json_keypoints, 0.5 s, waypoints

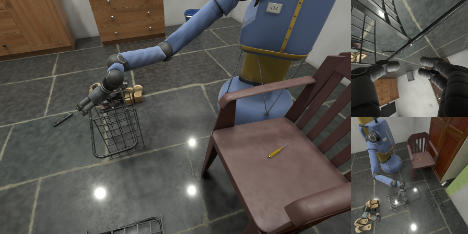R 884 -750 451, 29 -66 -70, 95 11 29, 43, tips 0 -34 160, 15 33 162, -15 32 162. Camera 1306 -8 1090, -62 -34 -71, -46 89 -2
{"arm": {"points": [850.0, -671.2, 534.5, 854.2, -753.4, 441.7, 914.3, -746.4, 459.7], "thumb": [0.0, -33.5, 160.4], "index": [15.2, 32.6, 161.8], "middle": [-15.2, 31.8, 161.9]}}

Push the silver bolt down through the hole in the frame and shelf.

{"arm": {"points": [820.1, -658.7, 611.8, 830.6, -727.3, 506.8, 900.6, -715.2, 533.3], "thumb": [0.0, -39.8, 164.0], "index": [15.2, 38.9, 166.5], "middle": [-15.2, 38.9, 166.3]}}
